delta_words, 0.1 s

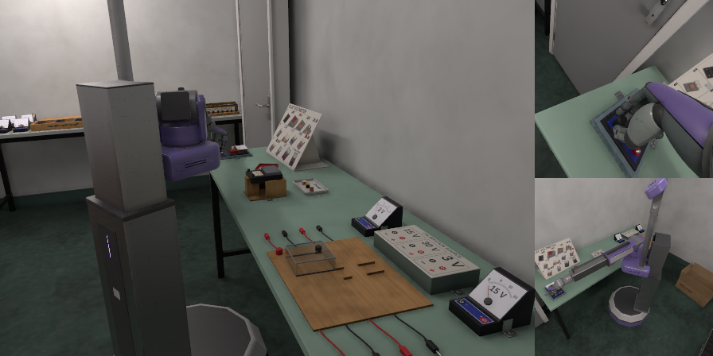R -286 559 2320, 0 100 0, 80 0 60, 17, tips 15 31 122, 24 63 122, 6 63 123, -8 30 71, -16 29 61. Base. Camera 606, -1 31 95, 100 4 0

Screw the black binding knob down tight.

R right 0 ccw 21 open 5t500497500i500503500m500503500r500500499l500500500 B500500500
